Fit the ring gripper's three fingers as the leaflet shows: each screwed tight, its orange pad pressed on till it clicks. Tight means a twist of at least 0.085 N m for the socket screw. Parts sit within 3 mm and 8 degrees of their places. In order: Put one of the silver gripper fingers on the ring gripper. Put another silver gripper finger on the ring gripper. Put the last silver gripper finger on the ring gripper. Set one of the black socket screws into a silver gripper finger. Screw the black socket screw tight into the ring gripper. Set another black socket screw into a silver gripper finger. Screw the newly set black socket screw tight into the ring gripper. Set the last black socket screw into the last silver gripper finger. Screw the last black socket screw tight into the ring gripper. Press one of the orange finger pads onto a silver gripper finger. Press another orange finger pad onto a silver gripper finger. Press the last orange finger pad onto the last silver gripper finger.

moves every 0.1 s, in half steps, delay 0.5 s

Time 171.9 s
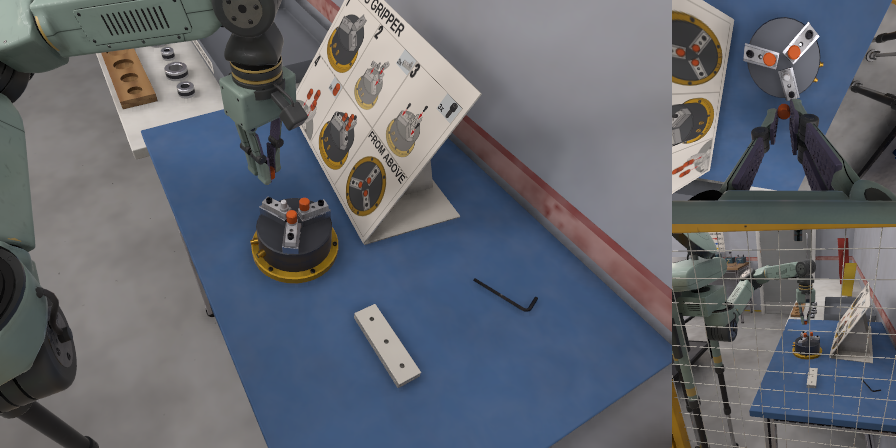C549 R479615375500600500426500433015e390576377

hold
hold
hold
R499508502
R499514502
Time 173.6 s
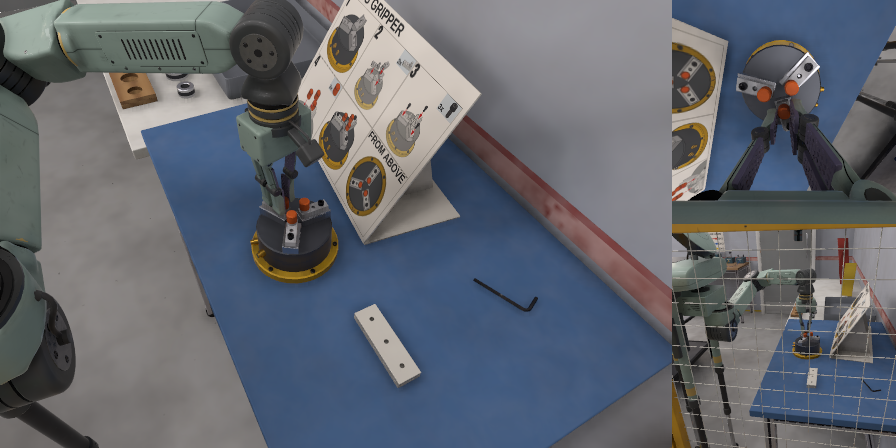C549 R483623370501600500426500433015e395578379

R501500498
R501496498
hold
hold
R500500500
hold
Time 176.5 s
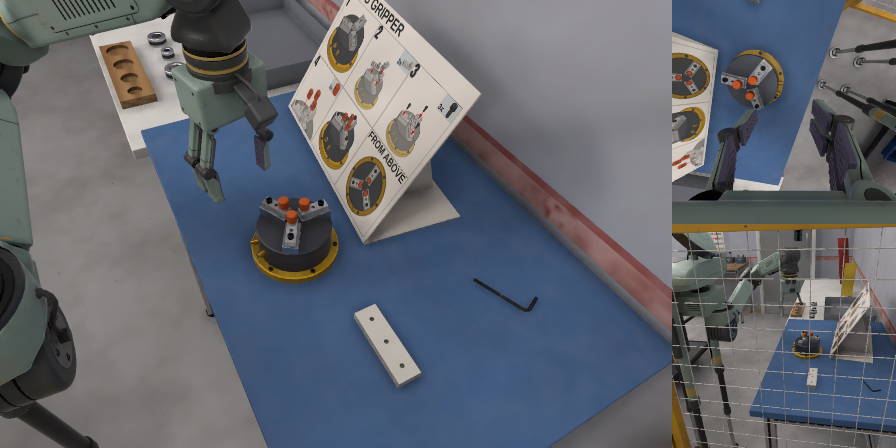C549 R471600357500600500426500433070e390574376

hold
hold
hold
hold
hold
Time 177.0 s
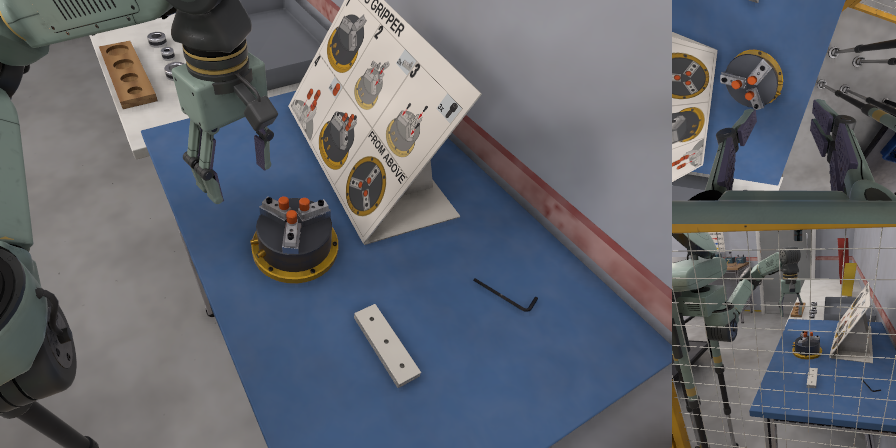C549 R471600357500600500426500433070e390574376

hold
hold
hold
hold
hold
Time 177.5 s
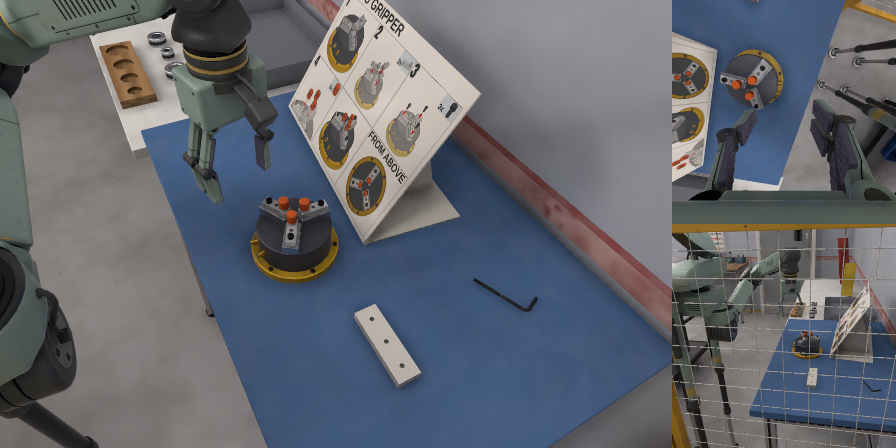C549 R471600357500600500426500433070e390574376

done
